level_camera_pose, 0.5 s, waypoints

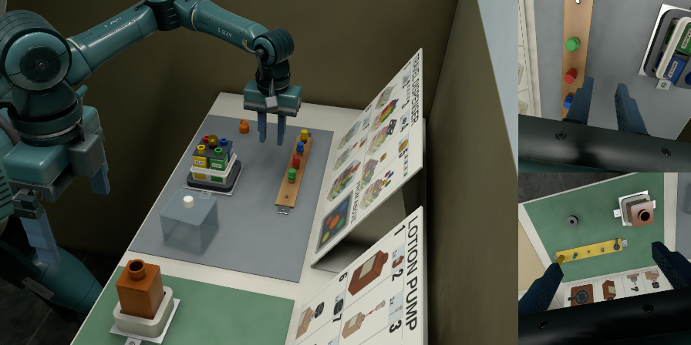R -210 425 454, 0 100 0, 23 0 97, 110. L 32 648 944, 0 100 0, -96 0 27, 28. Base. Camera 743, 0 62 79, 100 -1 0
R448606364500600500523500597110 L508662486500600500404500527028 B500500500

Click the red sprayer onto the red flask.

L517666487500600500401500489028
